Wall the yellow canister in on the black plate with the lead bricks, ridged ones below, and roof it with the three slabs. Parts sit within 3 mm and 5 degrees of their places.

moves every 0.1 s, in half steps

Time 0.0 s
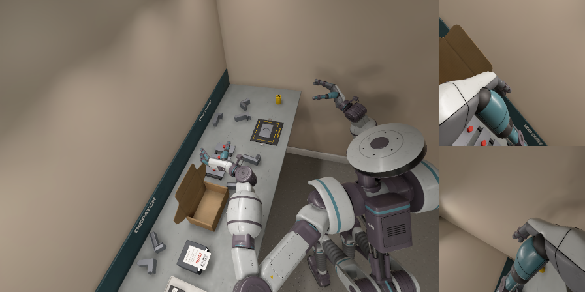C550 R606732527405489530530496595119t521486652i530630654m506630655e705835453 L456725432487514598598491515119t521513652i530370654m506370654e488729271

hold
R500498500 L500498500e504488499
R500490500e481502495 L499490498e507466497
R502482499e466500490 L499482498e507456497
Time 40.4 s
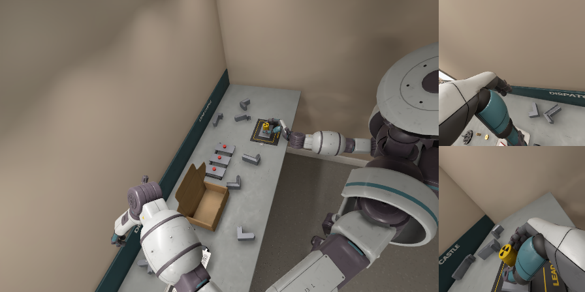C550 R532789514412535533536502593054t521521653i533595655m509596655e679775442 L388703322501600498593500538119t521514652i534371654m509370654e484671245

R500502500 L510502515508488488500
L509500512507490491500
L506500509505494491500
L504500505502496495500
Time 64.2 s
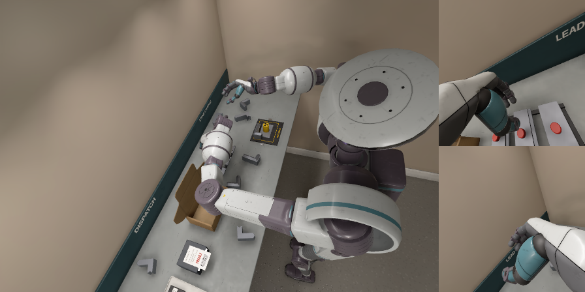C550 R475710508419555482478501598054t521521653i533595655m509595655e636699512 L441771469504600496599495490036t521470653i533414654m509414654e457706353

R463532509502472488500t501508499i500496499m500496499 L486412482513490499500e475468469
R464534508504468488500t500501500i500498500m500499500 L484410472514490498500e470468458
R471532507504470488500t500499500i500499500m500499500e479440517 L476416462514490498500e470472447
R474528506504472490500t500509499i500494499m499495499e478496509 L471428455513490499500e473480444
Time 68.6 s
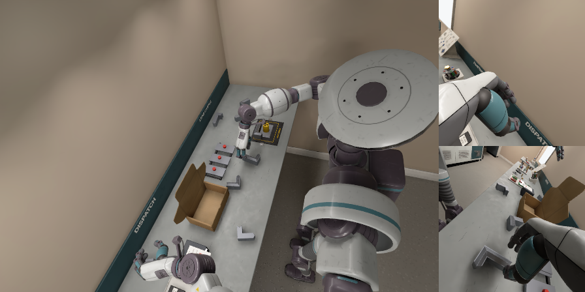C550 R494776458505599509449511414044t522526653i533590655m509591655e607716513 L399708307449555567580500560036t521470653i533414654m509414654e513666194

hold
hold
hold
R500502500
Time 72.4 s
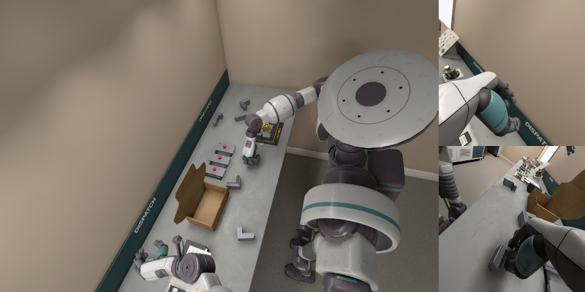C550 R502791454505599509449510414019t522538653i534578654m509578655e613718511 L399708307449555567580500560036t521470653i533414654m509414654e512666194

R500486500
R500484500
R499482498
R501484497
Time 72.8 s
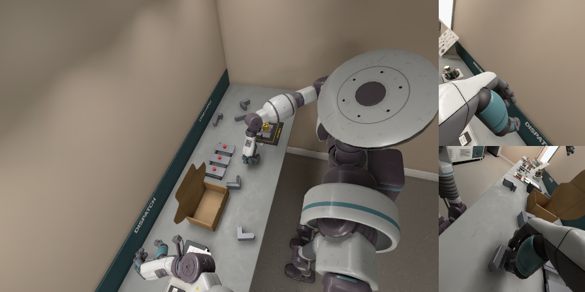C550 R502790455505599509449510414019t522538653i534578654m509578655e613717511 L399708307449555567580500560036t521470653i533414654m509414654e513666194

hold
hold
hold
R499478498
R501462497
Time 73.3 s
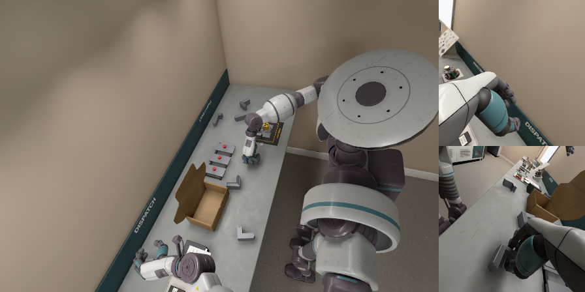C550 R502789454505599509449510414019t522538653i534578654m509578655e613717511 L399708307449555567580500560036t521470653i533414654m509414654e513666194

R502436499500498500500
R504428500500494500500
R507426508502484499500
R515432516501476497500
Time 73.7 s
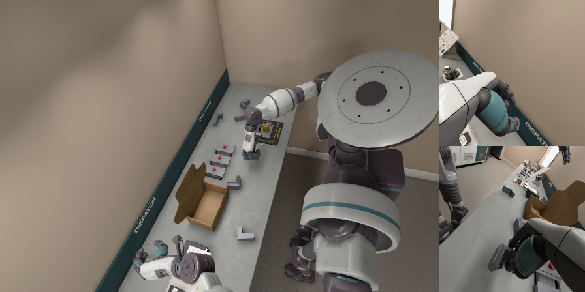C550 R502779455504600509452510413019t522538653i534578654m509578655e613712514 L399708307449555567580500560036t521470653i533414654m509414654e513666194

R521436526499470498500
R529446534500466500500
R534454542502464499500
R540462546501462497500
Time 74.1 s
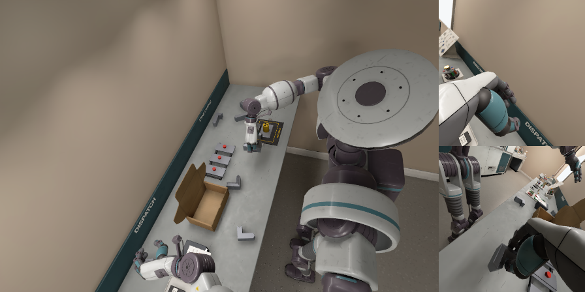C550 R507769461502600509473510404019t522538653i534578654m509578655e615705516 L399708307450555567580500560036t521470653i533414654m509414654e512666194

R542470550501462497500
R542476552502462499500
R543480554502462499500
R543484554501462497500
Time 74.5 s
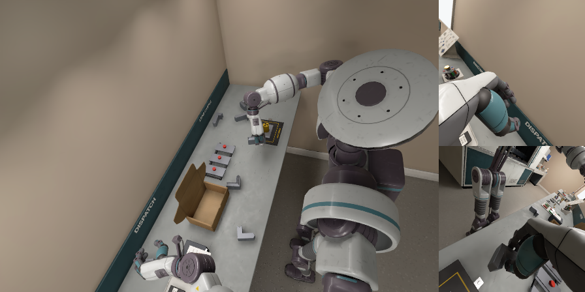C550 R516764473499600510503510401019t522538653i534578654m509578655e619697517 L399708307450555567580500560036t521470653i533414654m509414654e513666194

R542488552503460497500
R543490554504460499500
R543490554504462499500
R545490553501462497500
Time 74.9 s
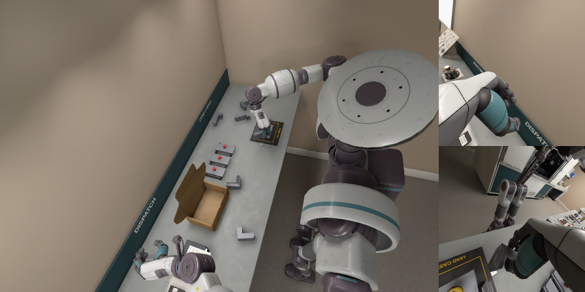C550 R524764485496599509530510405019t522538653i534578654m509578655e621692518 L399708307450555567580500560036t521470653i533414654m509414654e512666194

R544490551501462497500
R545490553504462499500
R543490554504462499500
R543490554504462499500
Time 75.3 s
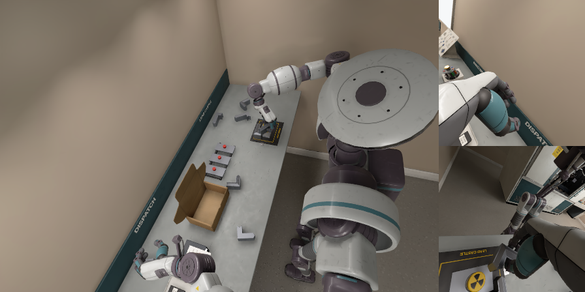C550 R533764496494600508555510417019t522538653i534578654m509578655e624687518 L399708307450555567580500560036t521470653i533414654m509414654e512666194

R543492554502462499500
R545492553502462499500
R544494551502462499500
R542496550504462499500
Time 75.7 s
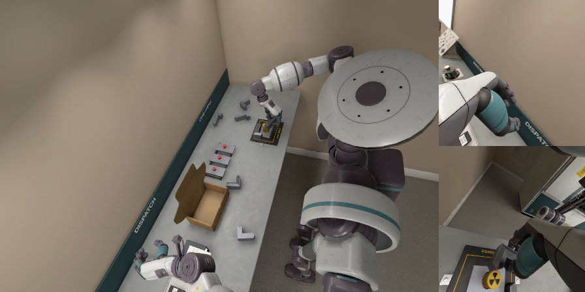C550 R541765508492600505576509436019t522538653i534578654m509578655e628681518 L399708307450555567580500560036t521470653i533414654m509414654e512666194

R538498547504466500500
R535500544504468500500
R533504539502472499500
R528510532502478499500
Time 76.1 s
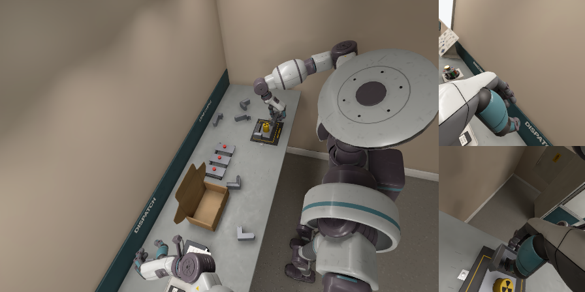C550 R547767516491599504588510453019t522538653i534578654m509578655e630675518 L399708307450555567580500560036t521470653i533414654m509414654e512666194

R520516524502484499500
R512518514503488501500
R507508506503492501500
hold
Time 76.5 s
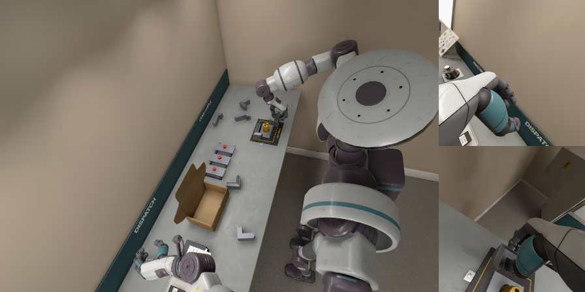C550 R551773521491600503593510463019t522538653i534578654m509578655e631675518 L399708307450555567580500560036t521470653i533414654m509414654e512666194

R501488497
hold
hold
hold
hold
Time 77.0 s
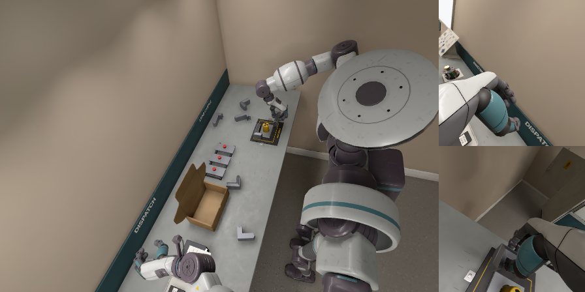C550 R551773521491600504593510464019t522538653i534578654m509578655e631675518 L399708307449555567580500560036t521470653i533414654m509414654e512666194

hold
R500486496
R500484496
hold
hold
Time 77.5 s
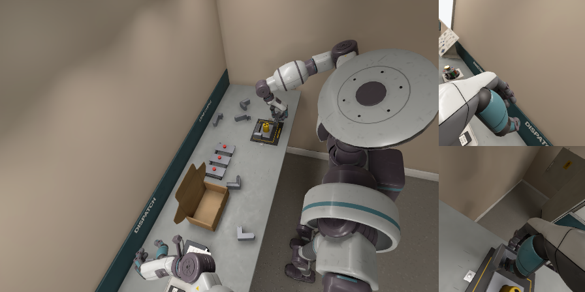C550 R551772521491600504593510464019t522538653i534578654m509578655e631675518 L399708307449555567580500560036t521470653i533414654m509414654e512666194

hold
R499502498
R497518497499502503500
R497532497
R497534499
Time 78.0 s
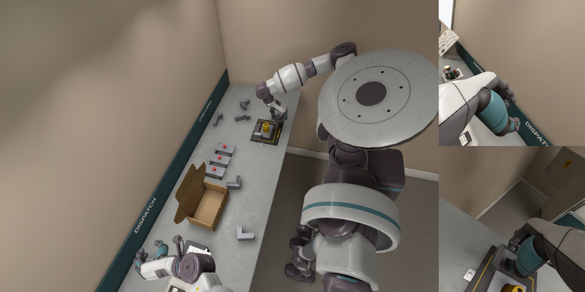C550 R551778521490599503592510463019t522538653i534578654m509578655e630678518 L399708307450555567580500560036t521470653i533414654m509414654e512666194

R497530497501500502500
R496526495
R496518495
R496512495
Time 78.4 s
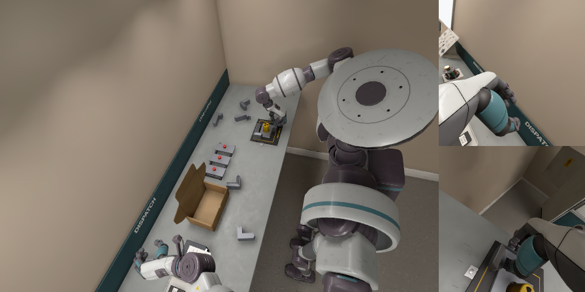C550 R550786521490599503592510463019t522538653i534578654m509578655e628684518 L399708307449555567580500560036t521470653i533414654m509414654e512666194

R493500494
R491492495
R489488494
R491490493
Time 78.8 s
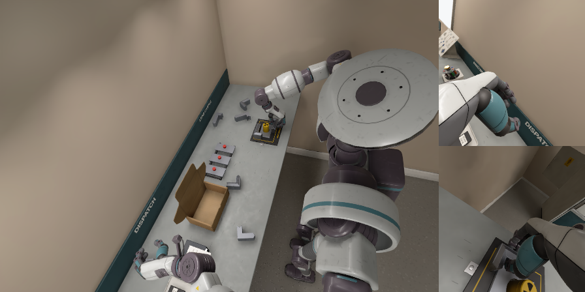C550 R548788520490599503592510463019t522538653i534578654m509578655e627688518 L399708307449555567580500560036t521470653i533414654m509414654e512666194

R494492496
R497494497
R497496499
R499498498
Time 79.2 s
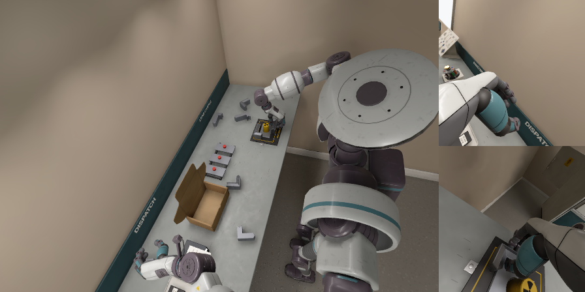C550 R548789520490599503592510463019t522538653i534578654m509578655e627689517 L399708307449555567580500560036t521470653i533414654m509414654e512666194

hold
hold
hold
hold
R499490498500500500500
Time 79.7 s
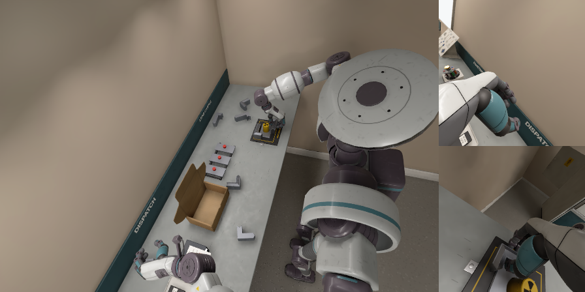C550 R548789520490599503592510463019t522538653i534577654m509578655e627689517 L399708307450555567580500560036t521470653i533414654m509414654e512666194

hold
R499490498
hold
R501488497
hold
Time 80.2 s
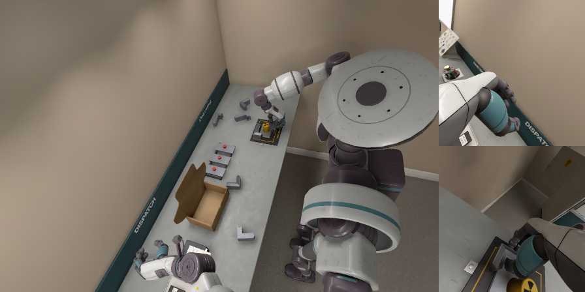C550 R548789520491600502593509463019t522538653i534577654m509578655e626689517 L399708307449555567580500560036t521470653i533414654m509414654e512666194

hold
R499488498500500500500
R499498498t502524492i498488496m499487495
Rt500507498i500497499m500496499
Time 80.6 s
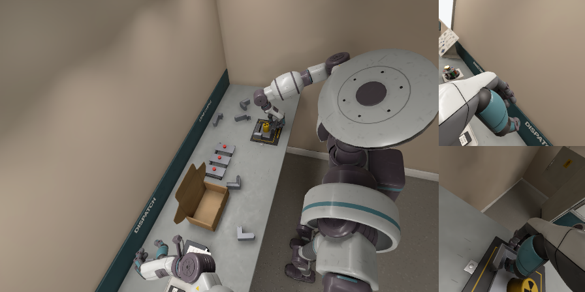C550 R548789520491600502593509463019t522538653i533578654m509578655e626690517 L399708307449555567580500560036t521470653i533414654m509414654e512666194

Rt500499500i500501500m500501500
hold
Rt500500499i500501500m500501500
Rt500500499
Rt500497500i500503500m500503500
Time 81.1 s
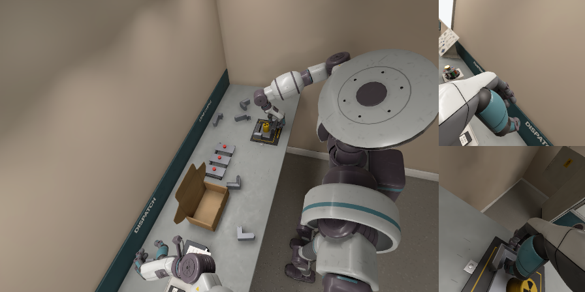C550 R548789520491600502593509463024t522535653i534580655m509580655e626689517 L399708307450555567580500560036t521470653i533414654m509414654e512666194

Rt500493500i500507500m500508499
R500500500
Rt499496500i500503500m500504499
Rt499500500
Rm500499500
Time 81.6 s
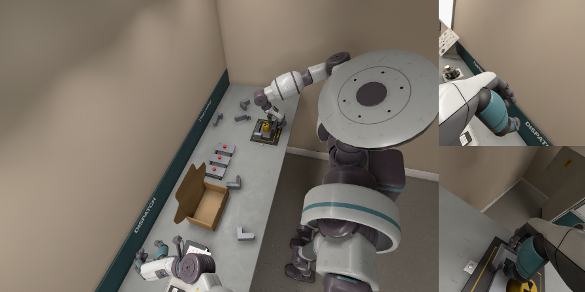C550 R548789520491600502593509463035t521530653i534586655m509586654e626689517 L399708307450555567580500560036t521470653i533414654m509414654e512666194

hold
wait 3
R501500502501500502500
hold
R501500502501502502500
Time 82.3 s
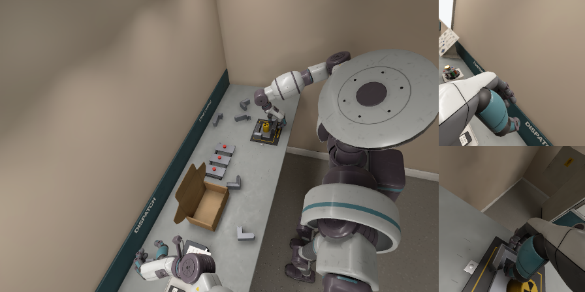C550 R548789520490599503593510463035t521530653i534586655m509586654e627689517 L399708307450555567580500560036t521470653i533414654m509414654e512666194

hold
hold
hold
R497496499
R494490496
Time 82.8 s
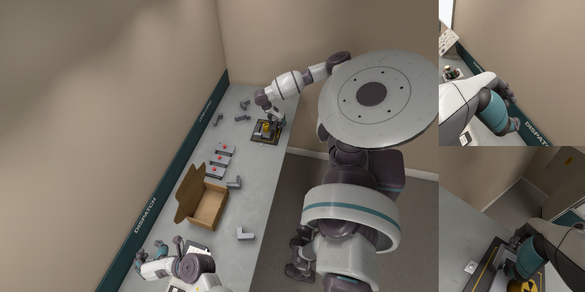C550 R548788520490599503592511463035t521530653i534586655m509586654e627689517 L399708307450555567580500560036t521470653i533414654m509414654e512666194

R495478493
R497466493
R497454493
R495450493t500498500i500503500m500502500
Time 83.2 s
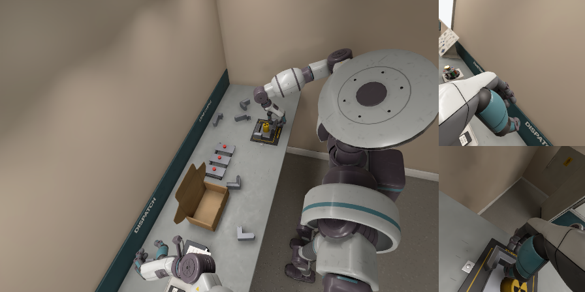C550 R547781518490599503592511463035t521530653i534586655m509586654e627685518 L399708307449555567580500560036t521470653i533414654m509414654e512666194

R491452506498512501500t500494500i500506500m500506500
R488460518498524501500i500506500
R481474529498534501500
R478486532498538501500
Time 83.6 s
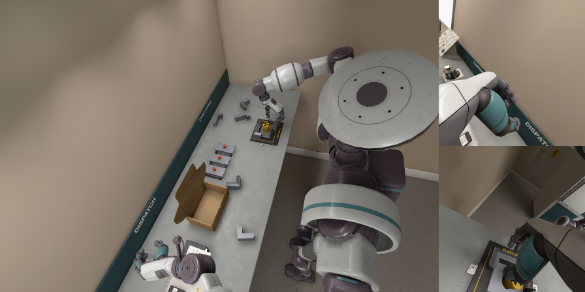C550 R544773522490599504584511446047t521524653i534592655m509592654e628683518 L399708307449555567580500560036t521470653i533414654m509414654e512666194

R479492534498540501500
R479494534500540500500
R478496532500538500500
R478498532500538500500
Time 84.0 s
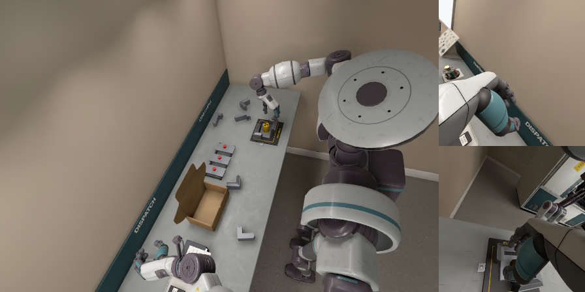C550 R539772529492599507565510425047t521524653i534592655m509592654e625687518 L399708307449555567580500560036t521470653i533414654m509414654e512666194

R479498534500540500500
R479500534498540501500
R479500534499540503500 L500500500
R479500534501540502500
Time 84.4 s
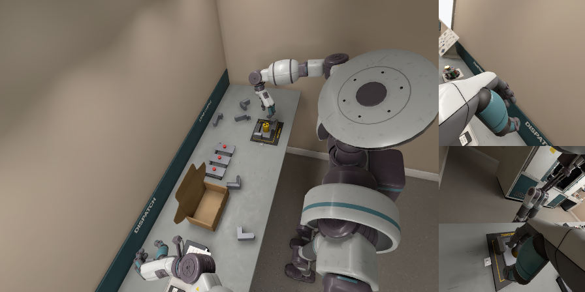C550 R535772536494599508540510409047t521524653i534592655m509592654e623690518 L399708307449555567580500560036t521470653i533414654m509414654e512666194

R478500532500538500500
R478502532500538500500
R477502533501538502500
R477502535501540502500
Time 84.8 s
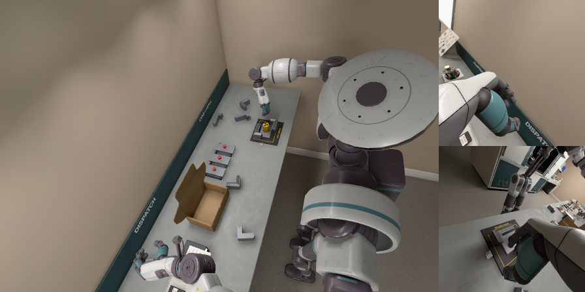C550 R531773542496599509517510402047t521524653i534592655m509592654e621694518 L399708307450555567580500560036t521470653i533414654m509414654e512666194

R478504532501540502500
R479502534501540502500
R479500534501540502500
R479502534501538502500
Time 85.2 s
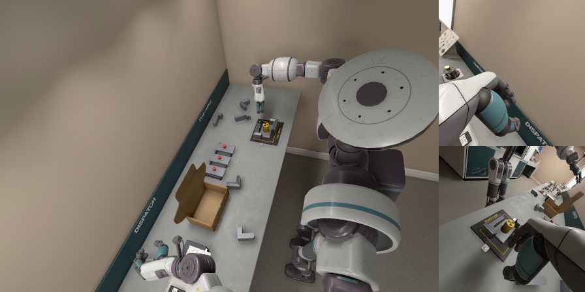C550 R526773549498599510488510401047t521524653i534592655m509592654e619696518 L399708307449555567580500560036t521470653i533414654m509414654e513666194

R478504532500538500500
R478504532500540500500e496502500
R478502532501540502500e496498501
R479500534503538501500e498498501
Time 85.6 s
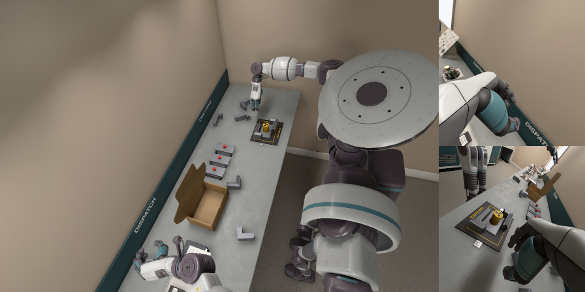C550 R521774557502599510457510410047t521524653i534592655m509592654e617697518 L399708307449555567580500560036t521470653i533414654m509414654e512666194

R479502534501538502500
R479504534501540502500
R477502535501540502500
R479502534503540501500
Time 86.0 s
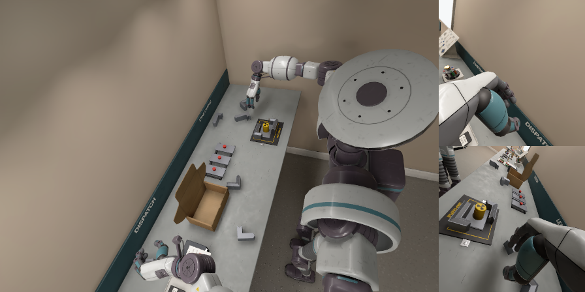C550 R516774564504599509433510426047t521524653i534592655m509592654e616699518 L399708307449555567580500560036t521470653i533414654m509414654e513666194

R478502532503540501500
R479502534501540502500
R477502533501538502500
R477504533503538501500
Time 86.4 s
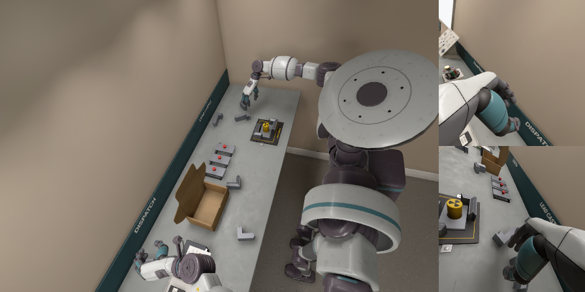C550 R512775571507599508415510448047t521524653i534592655m509592654e615700517 L399708307449555567580500560036t521470653i533414654m509414654e512666194

R479502534503540501500
R479502534501540502500
R479502534501540502500
R479502534502538499500
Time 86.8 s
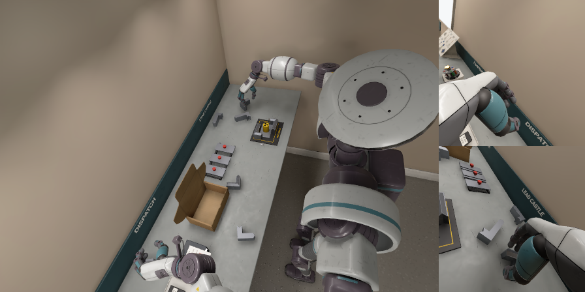C550 R508775577508599506405510472047t521524653i534592655m509592654e613701517 L399708307449555567580500560036t521470653i533414654m509414654e512666194

R479502534502538499500
R477504533503540501500
R477504533503540501500e490496502
R479502534502538499500
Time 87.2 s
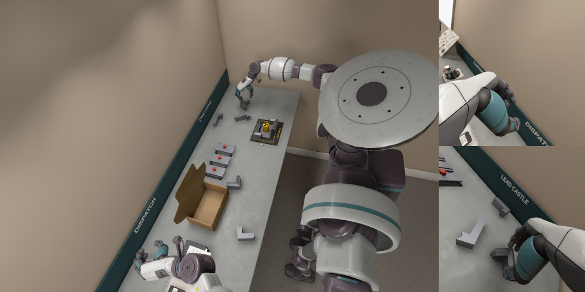C550 R503776584510599504401510500047t521524653i534592655m509592654e610702517 L399708307449555567580500560036t521470653i533414654m509414654e512666194

R480500536502536499500
R477504535502534499500
R477504535502528499500
R478502532503522501500
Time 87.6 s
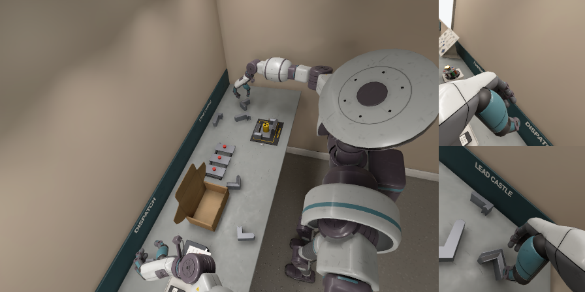C550 R498776592511599501404511526047t521524653i534592655m509592654e604703517 L399708307449555567580500560036t521470653i533414654m509414654e512666194

R487502520
R496502506502504499500
hold
hold
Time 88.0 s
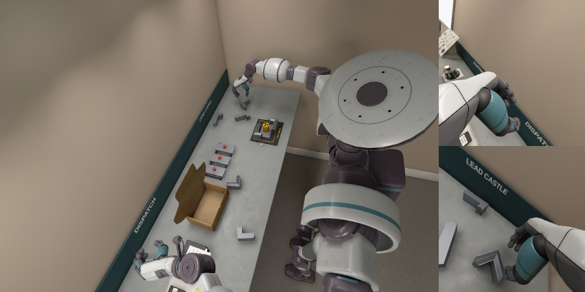C550 R497777594511599501405511530047t521524653i534592655m509592654e602704517 L399708307449555567580500560036t521470653i533414654m509414654e512666194

hold
hold
R496506484
R494512468
R496528463502498499500
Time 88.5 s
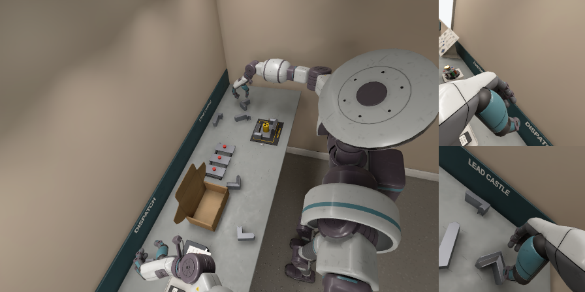C550 R496778591512599502405511529047t521524653i534592655m509592654e604704517 L399708307449555567580500560036t521470653i533414654m509414654e512666194

R496540469
R497550482
R498550494
R498542501
